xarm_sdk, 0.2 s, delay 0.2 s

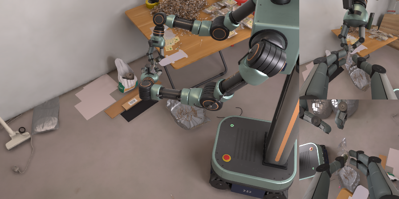R 610 -122 697, 6 51 -86, 98 -21 -6, 0, tips 0 -8 145, 12 7 145, -12 7 145. L 595 -41 725, 18 -94 -30, -98 -18 -1, 13, tips 0 16 145, 12 -15 146, -12 -14 147. Camera 146 1086 1853, 27 -61 -75, -95 -29 -10
right.set_servo_cartesian([609.6, -122.3, 696.8, -176.1, -30.6, 76.0])
right.set_gripper_position(0)
right.move_thumb(0.0, -8.3, 144.8)
right.move_index(11.5, 6.6, 145.0)
right.move_middle(-11.5, 6.9, 145.4)
left.set_servo_cartesian([595.5, -40.7, 724.7, -178.4, -72.3, -81.0])
left.set_gripper_position(87)
left.move_thumb(0.0, 15.5, 145.1)
left.move_index(11.5, -14.6, 146.5)
left.move_middle(-11.5, -14.4, 146.7)

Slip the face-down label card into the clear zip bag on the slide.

right.set_servo_cartesian([618.1, -161.5, 675.3, -191.7, -26.9, 91.2])
right.move_thumb(0.0, -5.1, 143.3)
right.move_index(11.5, 4.3, 143.8)
right.move_middle(-11.5, 4.1, 144.1)
left.set_servo_cartesian([595.6, -40.9, 724.9, -178.3, -72.3, -81.0])
left.set_gripper_position(88)
left.move_thumb(0.0, 15.7, 145.1)
left.move_index(11.5, -14.7, 146.4)
left.move_middle(-11.5, -14.8, 146.0)
